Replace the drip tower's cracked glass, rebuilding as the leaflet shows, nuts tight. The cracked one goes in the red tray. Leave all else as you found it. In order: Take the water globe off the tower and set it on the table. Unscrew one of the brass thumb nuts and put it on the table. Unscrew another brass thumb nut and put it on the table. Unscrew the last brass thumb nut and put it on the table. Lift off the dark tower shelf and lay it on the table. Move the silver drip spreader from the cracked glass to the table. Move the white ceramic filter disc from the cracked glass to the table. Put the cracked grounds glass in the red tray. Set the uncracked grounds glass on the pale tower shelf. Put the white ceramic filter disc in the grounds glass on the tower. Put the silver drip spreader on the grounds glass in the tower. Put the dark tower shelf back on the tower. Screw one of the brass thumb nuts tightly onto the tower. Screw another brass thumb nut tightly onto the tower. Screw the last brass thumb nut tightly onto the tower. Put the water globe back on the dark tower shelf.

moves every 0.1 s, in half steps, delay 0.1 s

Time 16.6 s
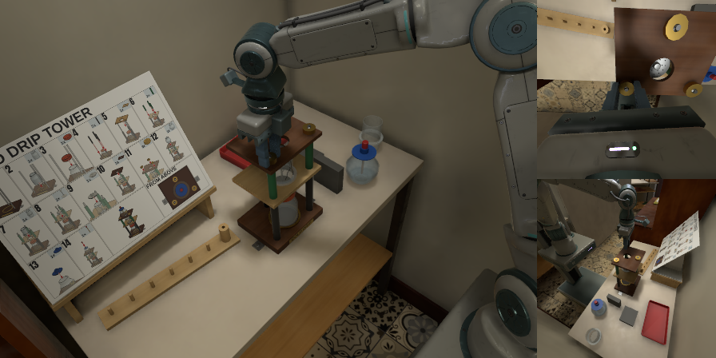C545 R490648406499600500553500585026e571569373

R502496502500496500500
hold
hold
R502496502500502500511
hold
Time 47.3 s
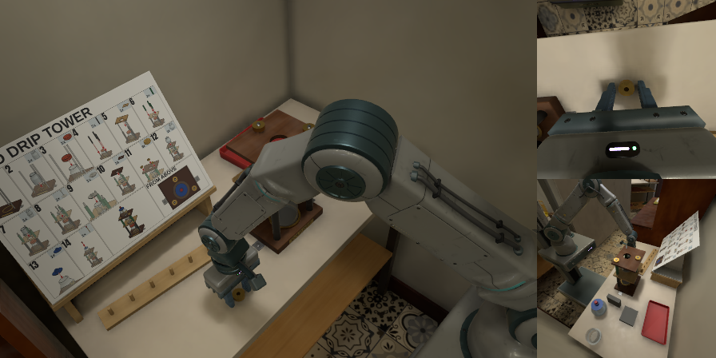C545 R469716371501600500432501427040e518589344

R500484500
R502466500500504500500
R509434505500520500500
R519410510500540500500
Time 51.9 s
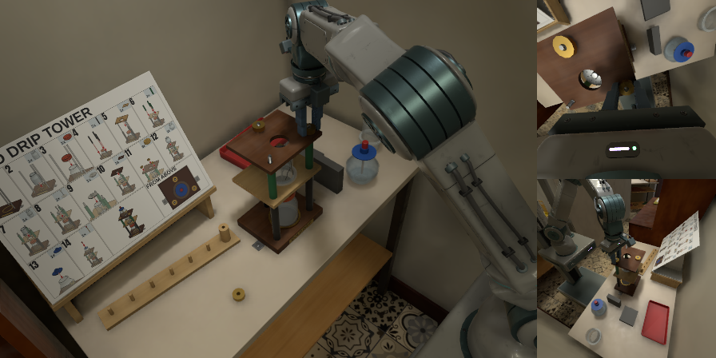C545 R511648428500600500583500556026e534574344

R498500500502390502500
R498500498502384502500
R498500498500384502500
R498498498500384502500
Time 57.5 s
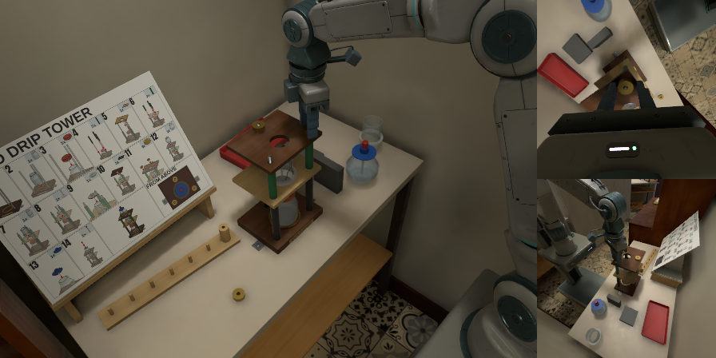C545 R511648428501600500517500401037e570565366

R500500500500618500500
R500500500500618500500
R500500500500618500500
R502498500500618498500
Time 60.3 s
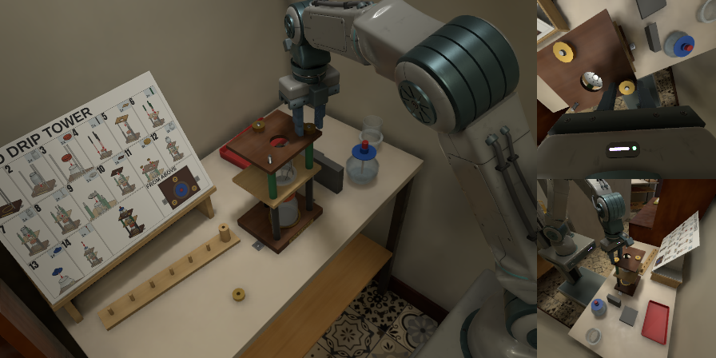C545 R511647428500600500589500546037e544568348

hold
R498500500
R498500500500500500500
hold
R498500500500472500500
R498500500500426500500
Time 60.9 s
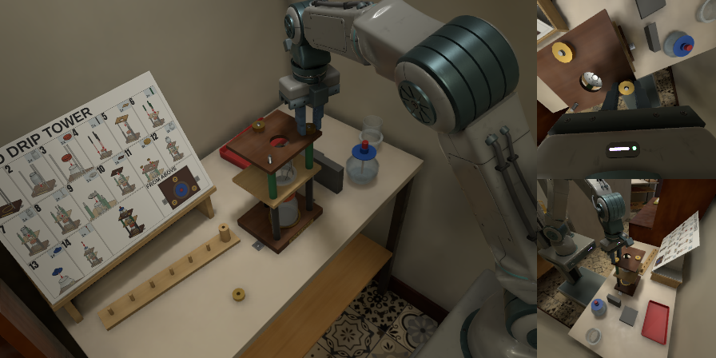C545 R511647428500600500589500546027e544568348

R498500500500394502500
R498500500500382502500
R498500500502382502500
R498500500500382502500
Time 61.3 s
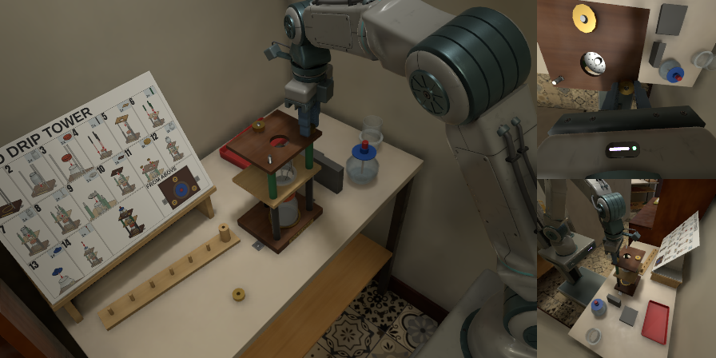C545 R511647428500600500545500589027e548567350

R498500500500382502500
R498500498500380502500
R498500498500382504500
R498500498500382504500
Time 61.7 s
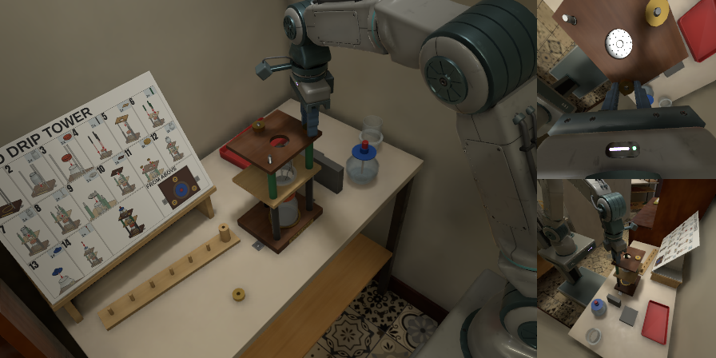C545 R511647428501600500464500593027e552566353

R498500498500382502500
R498500496500382502500
R498500496500382502500
R498500496500382502500
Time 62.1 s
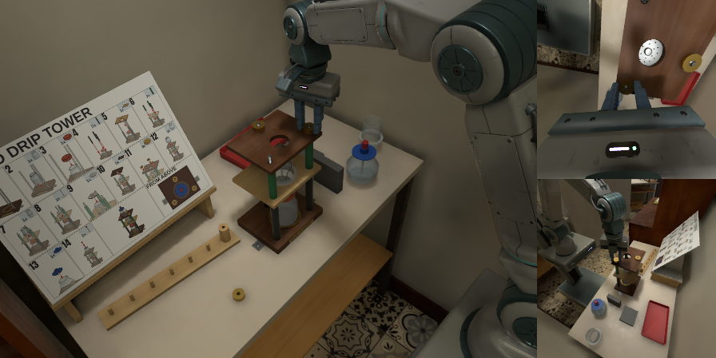C545 R511647428501600500407500537027e556565355

R498500496500382502500
R500502496500382502500
R500502496498382502500
R500502496498382502500
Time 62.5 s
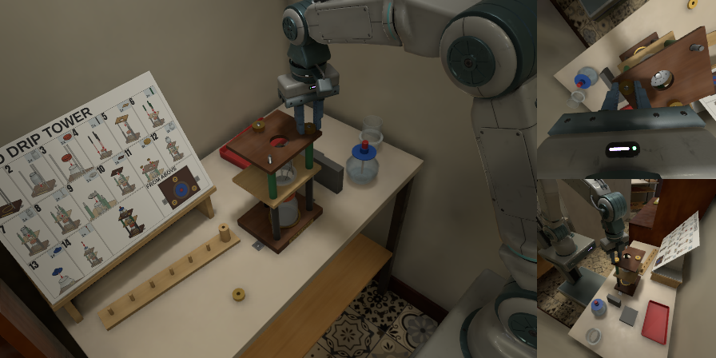C545 R511647428501600500410501456027e559565358

R500502496498382502500
R500502496498382502500
R500502496498382502500
R500502496498382502500
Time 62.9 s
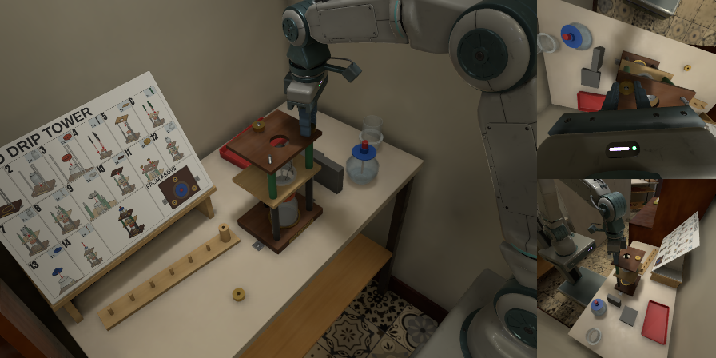C545 R511647428501600501472501404027e562564359

R502502498498382502500
R502502498498382500500
R502502498498382500500
R502504498498382500500
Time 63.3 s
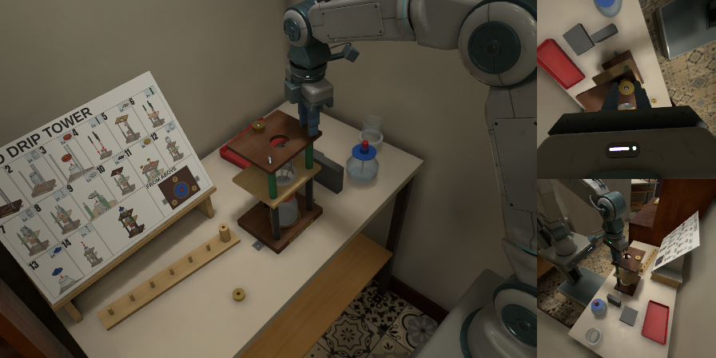C545 R511647428500600501543501410027e565564361

R500504498498382500500
R500504500498382500500
R500504500498382498500
R500504500498382498500
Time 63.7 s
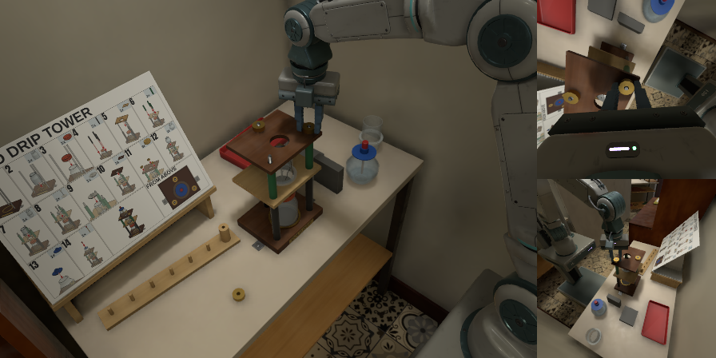C545 R511647428500600501598501480027e568564364

R500504500500402498500
R500504500500432500500
R500504500500454500500
R500504500500462498500
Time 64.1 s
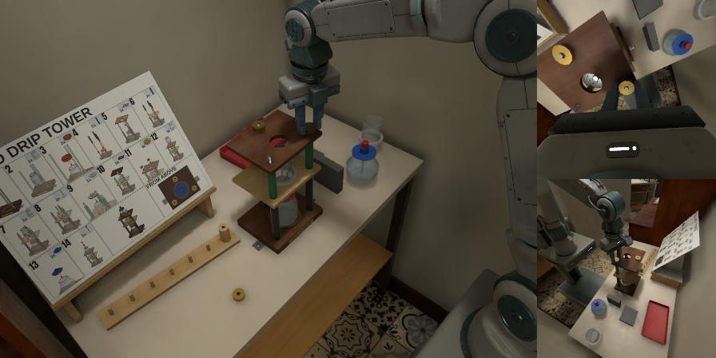C545 R511647428499600501589500546027e570565366

R500506500498464498500e523508527
R500506500500464498500e547518552
R500504500500468498500e554522556
R500504500500482500500
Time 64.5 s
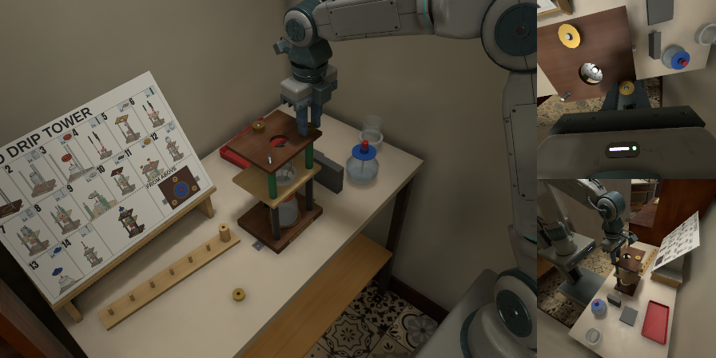C545 R511647428500600500573500568027e575566371

hold
hold
R498504500500502500511
hold
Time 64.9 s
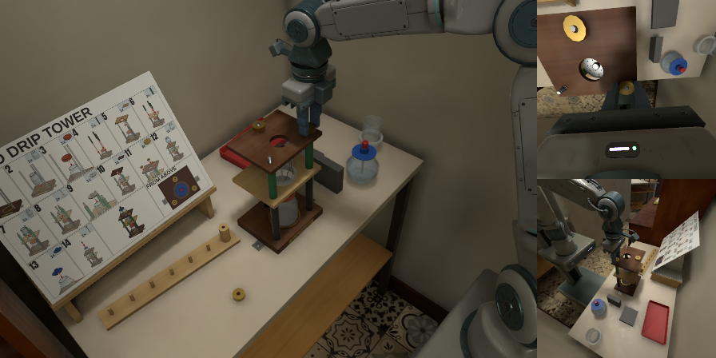C545 R511647428500600500567500574027e579568375

hold
R502500500500500500500
R502500500500502500500
R500500500500538500500
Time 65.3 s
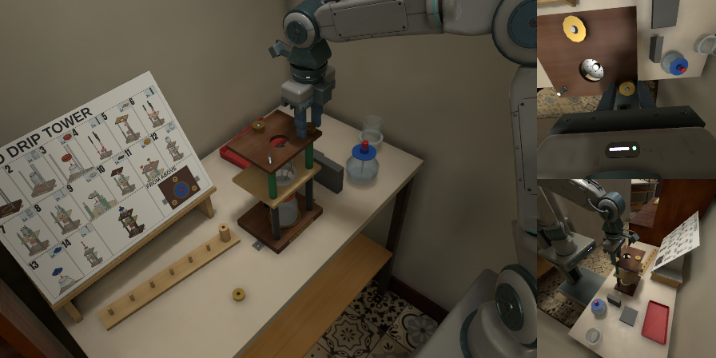C545 R511648428500600500568500574038e579568375

R500500500500582500500
R500498500500610500500
R500498500500616500500
R500500500500618500500
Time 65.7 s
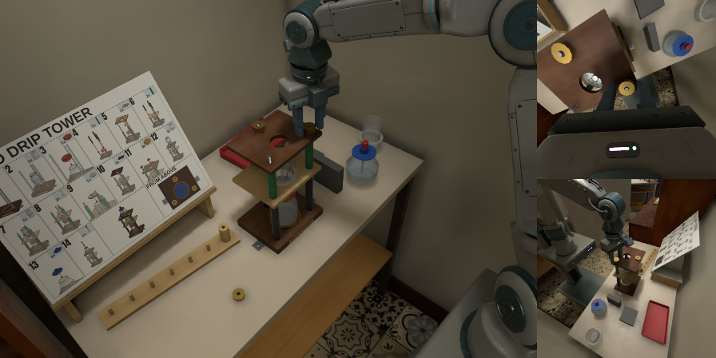C545 R511648428500600500594500535038e577567372

R500500500500618498500
R500500500500618498500
R500500500500618500500
R500500500500618500500
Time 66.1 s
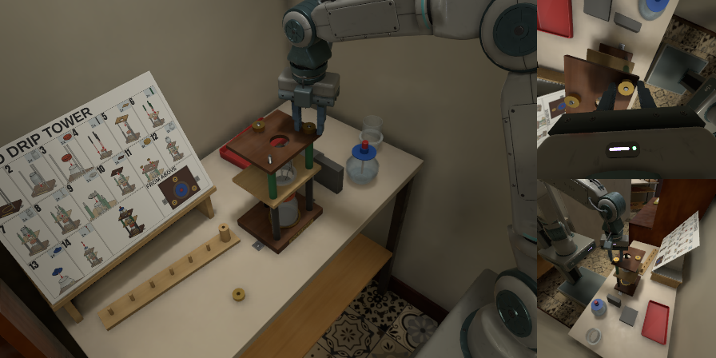C545 R511648428500600500593500464038e573566369

R500498500500618500500
R500498500500618500500
R500500500500618498500
R502500500500618498500
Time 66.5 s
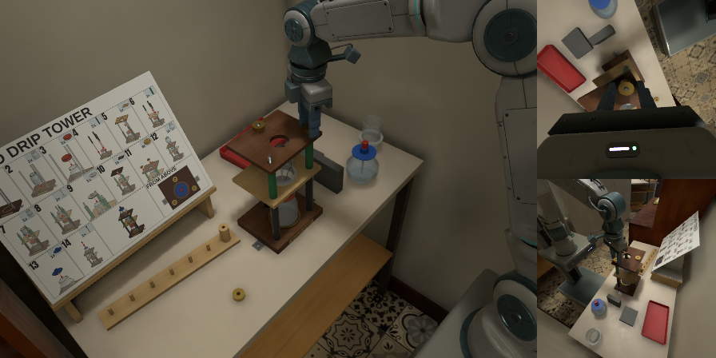C545 R511648428500600500527500404038e570565366

R500500500500616500500
R500500500500616500500
R500500500500618500500
R500500500500618500500
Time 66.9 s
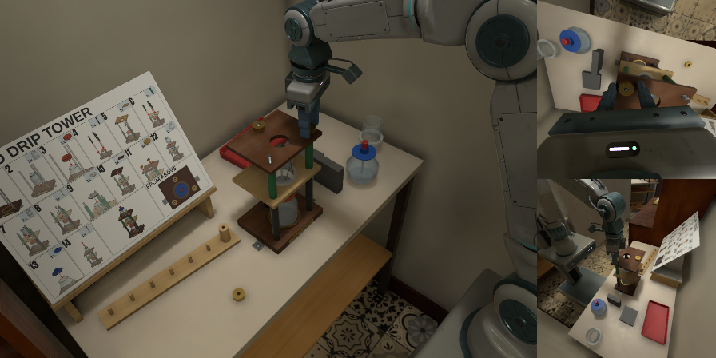C545 R511648428500600500447500415038e567564363

R500498500500618500500
R500498500500618500500
R500500500498618500500
R502500500498618500500
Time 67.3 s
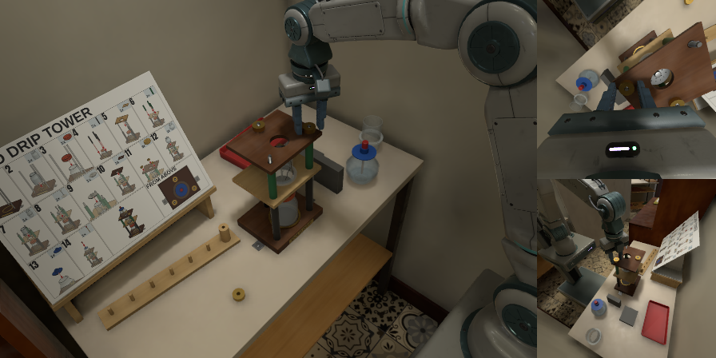C545 R511647428500600500402500482038e564564361

R500500500500618500500
R500500500500618498500
R500500500500618498500e493500493
R502500502500618500500
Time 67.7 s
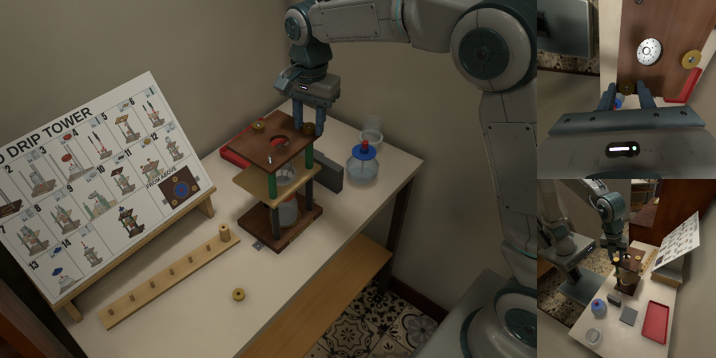C545 R511647428500600500420500560038e561564359

R500500502500618500500
R500498500500616500500
R500500500500616500500
R500500500500618500500
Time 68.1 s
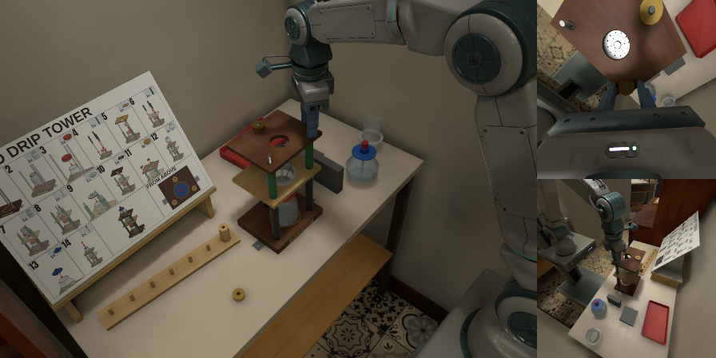C545 R511647428500600500490500600038e559564357

R500500500498616500500
R500500500498592498500
R502500500500562498500
R500500500500544500500
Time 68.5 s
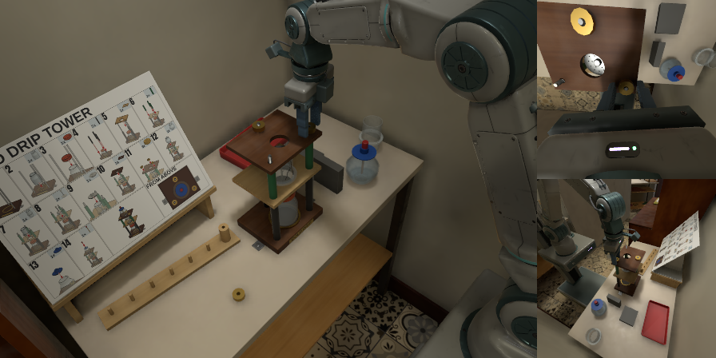C545 R511647428500600500562500578038e556565355

R498500498500538500500e485504490
R502504500498538500500e456512477
R500504500498538500500e430520462
R498500500500528500500e438520465
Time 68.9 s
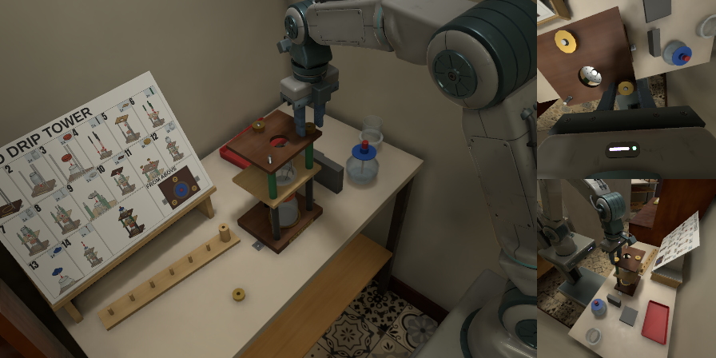C545 R512647428500600500582500557038e552566353

hold
hold
hold
R500500500500500500463
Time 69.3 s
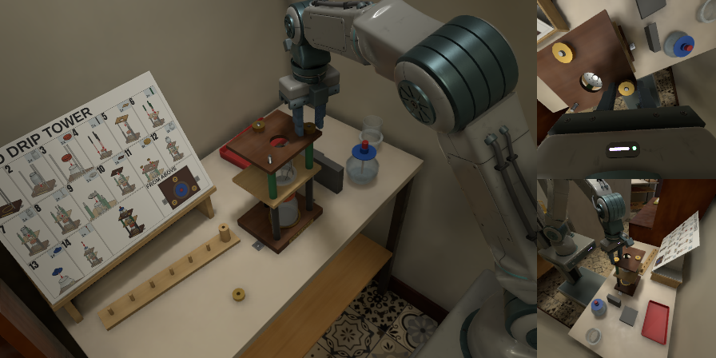C545 R511647428500600500589500546038e544568348

hold
hold
hold
hold
hold
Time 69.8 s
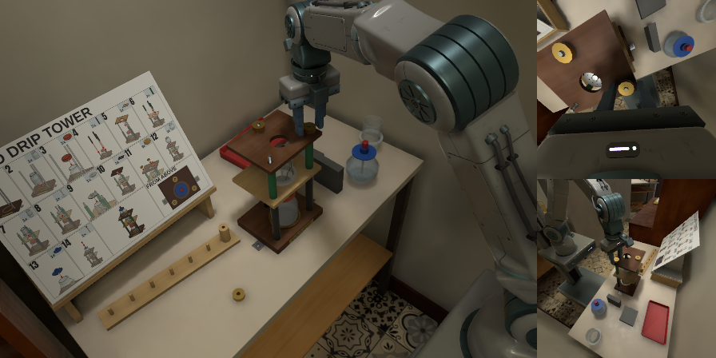C545 R511647428500600500589500546038e545568349

hold
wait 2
R502500500500472500500
R502500500502428500500
R502498500502394500500
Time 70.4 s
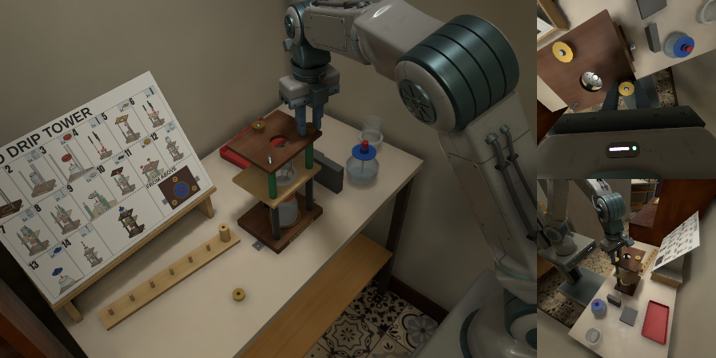C545 R511647428500600500586500552026e545568349

R502498500502382502500
R502498500502382502500
R502498500502382502500
R502498500502382500500
